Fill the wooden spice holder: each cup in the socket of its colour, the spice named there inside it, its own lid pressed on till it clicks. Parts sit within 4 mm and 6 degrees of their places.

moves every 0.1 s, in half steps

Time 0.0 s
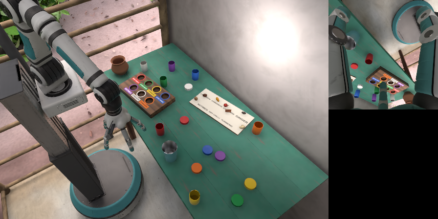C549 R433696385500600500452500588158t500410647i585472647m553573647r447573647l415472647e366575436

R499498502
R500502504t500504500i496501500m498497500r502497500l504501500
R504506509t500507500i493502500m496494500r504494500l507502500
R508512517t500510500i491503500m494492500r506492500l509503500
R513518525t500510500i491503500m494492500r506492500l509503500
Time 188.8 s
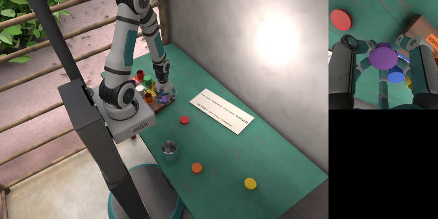C549 R473746480501600500463501593049t500468646i531490646m520527646r481526647l469491646e458586453

R423498576
R423500576
R422500578
R420498577
R419498574
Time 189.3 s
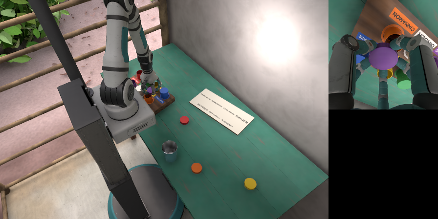C549 R450746501501600500463500593049t500468646i531490646m520527646r481526647l469491646e444588462

R419500574
R419498574
R419498574
R420498573
R423498569
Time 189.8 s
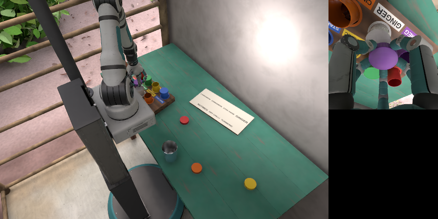C549 R428746521501600500463500593049t500468646i531490646m520527646r481526647l469491646e431593470

R430498562
R447498547
R466498531
R484498514
hold
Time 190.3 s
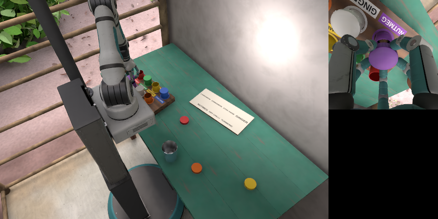C549 R417746531500600500463500593049t500468646i531490646m520527646r481526647l469491646e424598475

hold
hold
Ri478507490m485482489r514479487
hold
R502498497
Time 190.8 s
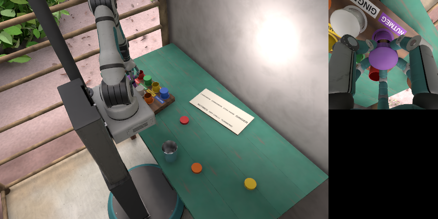C549 R417746531500600500463500593049t500468646i531490646m519527646r481526646l469491646e424598475

hold
hold
hold
R499510497
R499520497
R499524497
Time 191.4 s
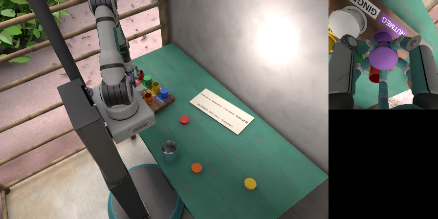C549 R417748531500600500463500593049t500468646i531490646m519527646r481526646l469490646e424599476

R499524497
R499526497500502500500
R499526497
R501524498500500500500
R501522498
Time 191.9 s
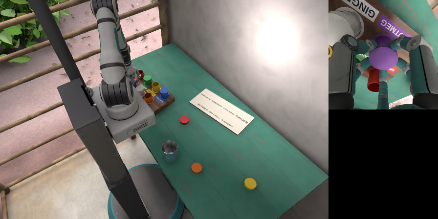C549 R417755531500600500464500593049t500468646i531490646m519527646r481526646l469490646e423604480

R501518498
R500520496m486483490r514480489l522508490
R500520496m487482491r514481490l523508489
hold
hold
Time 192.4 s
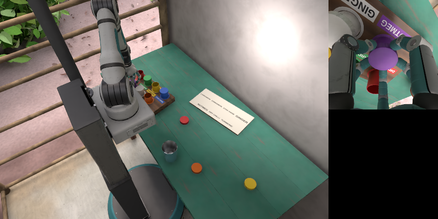C549 R417756531500600500464500593049t500468646i531490646m519526645r481526646l469490646e423605481

R500508496t500508497i488504496m493491496r508490496l512504496
R500500496t500500501i499500500m499500500r500499500l500500501
R500500496t500499500i501500500m500501500r500500499
R500500496r500500499l500500499
Rt500500499m500500499r500500499l500500499
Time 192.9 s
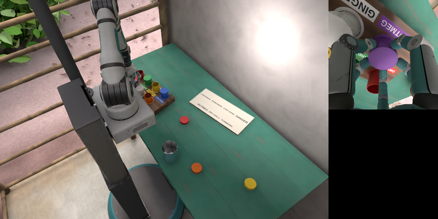C549 R417756531500600500464500593053t500466647i533489646m520528646r479527646l468489647e423605480

Rt500499500i501500500r500501500l499500500
Rt500495500i504498500m503503500r497504500l495499500
Rt500491500i509497500m506507501r495507501l491497500
Rt500493500i507498500m505507501
Rt500497500i503499500m502504501r498504500l496499500
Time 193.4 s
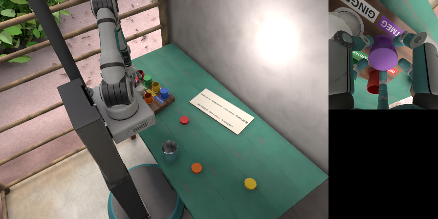C549 R417756531500600500464500593068t500458647i540487646m525533646r475533647l460487647e423605481

R501496498r500501500
R501480498
R502460497
R519448489
R541444476
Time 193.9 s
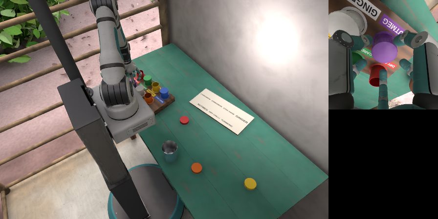C549 R418751530500600500464500593069t500457647i540487646m525535647r475534647l459487647e425599476

R568460465
R588482454
R599494449
R600496448
R597498448
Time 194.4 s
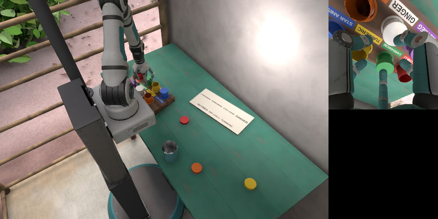C549 R443744518500600500464500593069t500457647i540487646m525535647r475534647l459487647e438592468

R597500448
R598500447
R597498445
R594498442
R592498438
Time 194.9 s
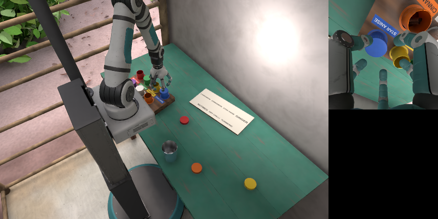C549 R470744504499600500464500593069t500457647i540487646m525535647r475534647l459487647e453590462

R588498433
R582498427
R577498421
R573498416
R567498410
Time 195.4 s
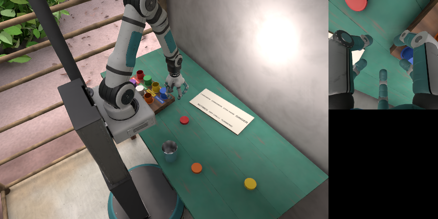C549 R491744486499600500464499593069t500457647i540487646m525535647r475534647l459487647e466588451

R562498407
R551500402
R544500398
R536498395
R531498392
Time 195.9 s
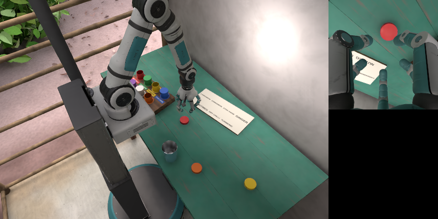C549 R507744457500600501464499593069t500457647i540487646m525535647r475534647l459487647e475586437

R523498389
R518498390
R509498389
R506498387
R501500387
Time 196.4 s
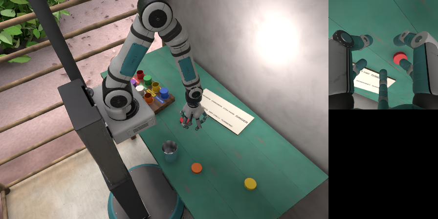C549 R512743427500600501464499593069t500457647i540487646m525535647r475534647l459487647e478585420

R500500388
R498500387
R498502387
R499510390
R498520392
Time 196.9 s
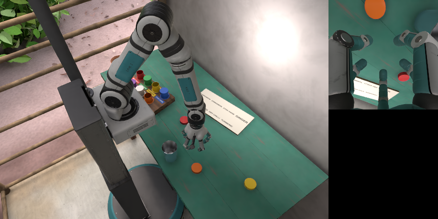C549 R512744399500600501464499593069t500457647i540487646m525535647r475534647l459487647e480586402

R500538407
R500558426
R500558455
R500546481
R500524496
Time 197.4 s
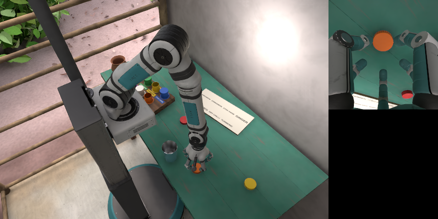C549 R512758379500600501464499593069t500457647i540487646m525535647r475534647l459487647e489596388

R497508501
hold
hold
R500498500
hold
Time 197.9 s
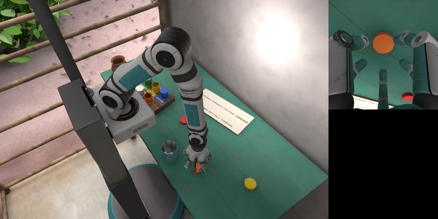C549 R512759379500600500464500593069t500457647i540487646m525535647r475534647l459487647e490597388

R499498502
hold
hold
R497514501
R497530501
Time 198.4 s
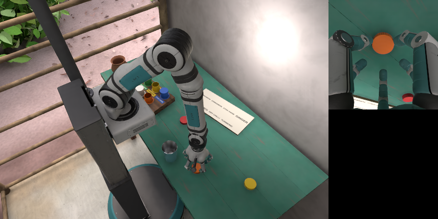C549 R512761380500600500464500593069t500457647i540487646m525535647r475534647l459487647e491598388

R499542502
R500548500
R498544499
R498536499t500502500i499500500m499498500r501498500l502500500
R497524501t500505500i496501500m497495500r503496500l505501500
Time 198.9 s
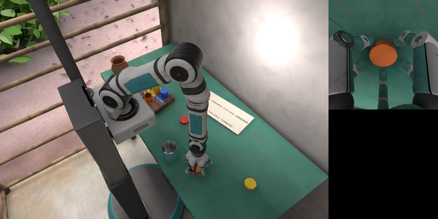C549 R512773380500600500464500593067t500459647i540487646m524534647r476533647l460487647e499608385

R499516502t500505500r503496500
Rt500505500i496501500m497495500r503496500l505502500
R497502501t500505500i496501500m497496500r503496500l505502500
Rt500505500i496501500m497496500r503496500l505502500
Rt500505500i496502500m497496500r503496500l505501500
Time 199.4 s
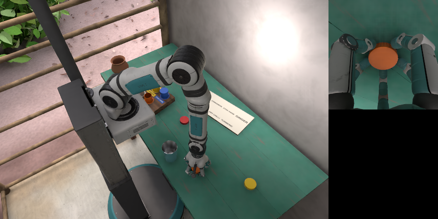C549 R512774380500600500464500593052t500466647i533489646m520528647r480528647l467490647e500611384

Rt500500499i496502501m499499500r500499500l505501500
Rt500499499i499501500l500500499
Rt500508497i493502497m494491496r506492496l509503496
Rt500514495i484505493m488484492r512484492l517506492
Rt500518493i478507489m485479488r515480488l524508489
Ri479507490r514480489
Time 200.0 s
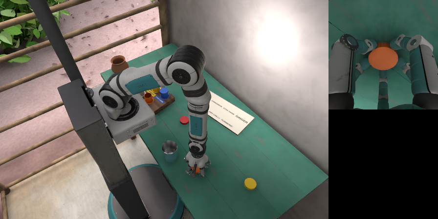C549 R512774380500600500464500593049t500467646i531490646m519526647r481526646l469490646e500611384

Rl522507490
R497498501m485481489
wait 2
R497478501
R498452503
R499426513
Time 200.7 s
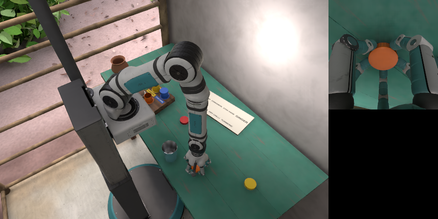C549 R512769380500600500464500593049t500468646i531490646m519526646r481526646l469490646e497606386

R497408527
R498408548
R498420570
R498444589
R499466602
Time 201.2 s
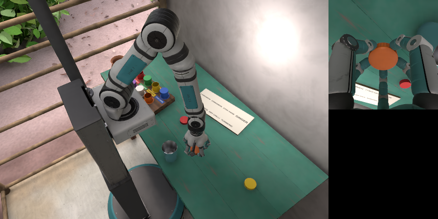C549 R512749393501600500464501593049t500468646i531490646m519526646r481526646l469490646e482588401

R499486606
R499496609
R494500610
R491500611
R483500608t500517493i480508491m484481489r513480490
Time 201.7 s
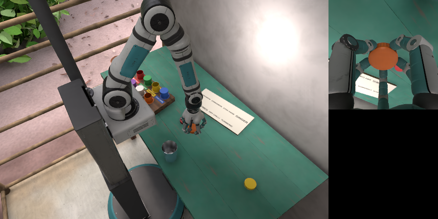C549 R510746425500600499464501593049t500468646i531490646m519526646r481526646l469490646e480586420

R477500606
R468502603
R460502600
R450500596
R442500594
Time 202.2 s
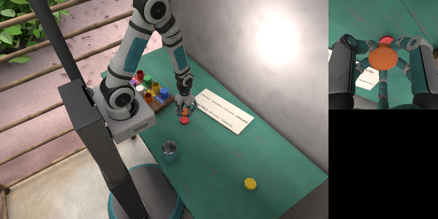C549 R502746451500600499464501593049t500468646i531491646m519527646r480526646l469490646e474586438

R435500587
R427500581
R419500574
R416500568
R412500563
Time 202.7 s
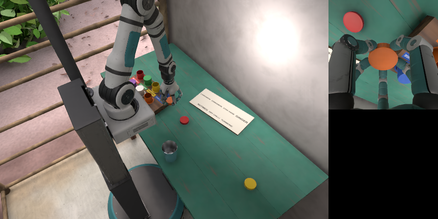C549 R482746474501600499464501593049t500468646i531491646m519527646r480526646l469490646e461586451

R407502559
R407502557
R407500557
R411500554
R418500547i481506491m486480489r515481489l522508490
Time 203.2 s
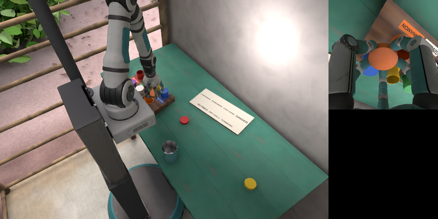C549 R455746492501600499464501593049t500468646i531491646m519527646r480526646l469490646e445587460

R439500537
R459500524
R481500511
hold
hold
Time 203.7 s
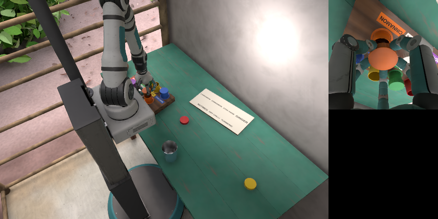C549 R445746498500600500464500593049t500468646i531490646m519526646r481527646l469490646e440588463

hold
hold
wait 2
R500498496
hold
hold
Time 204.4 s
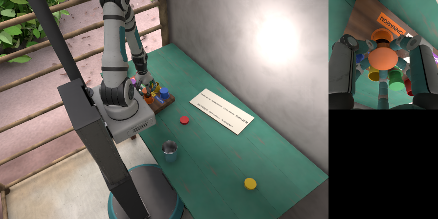C549 R445746498500600500464500593049t500468646i531490646m519526646r481527646l469490646e440588463

Rt500518492i481507492m485481489r514480489l522507490
hold
R499504497
R500514496
R502522497
R501526498
R499526497
